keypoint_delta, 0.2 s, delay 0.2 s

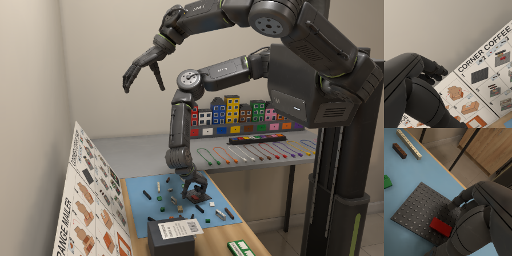R 15 587 1112, -13 98 13, 85 5 52, 47, tips 13 -1 105, 13 80 105, 5 37 62, -8 34 55, -18 33 50. L -129 162 919, 0 100 0, 96 0 27, 81, tips 13 10 103, 18 -89 104, 3 -90 105, -11 -90 102, -24 -88 86. Base. Camera 1412, 0 29 96, 100 -1 0

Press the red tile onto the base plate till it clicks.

R492497499494494484478504477t500508499i500492500m500500500r500500499l500500500 L500500500500500500500500500 B500500500
